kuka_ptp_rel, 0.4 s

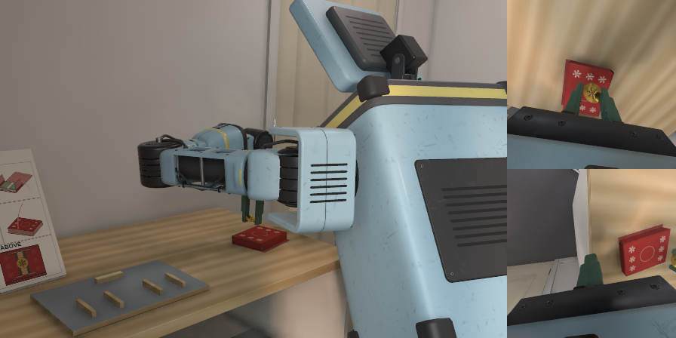R joints 116 14 -83 78 -84 87 -151, 540 1 64, -14 20 -97, -56 79 24, 0. L joints 117 43 -83 111 88 -95 13, 483 187 72, 0 1 -100, 82 58 1, 30. Torso joints 342. Base. Camera -724 651 450, 92 -35 -18, -35 -94 4

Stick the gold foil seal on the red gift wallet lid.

R: GRIP(0.4)
L: PTP_REL {A1 -0.68, A2 -5.37, A3 -0.37, A4 -4.47, A5 -1.12, A6 0.19, A7 1.11}
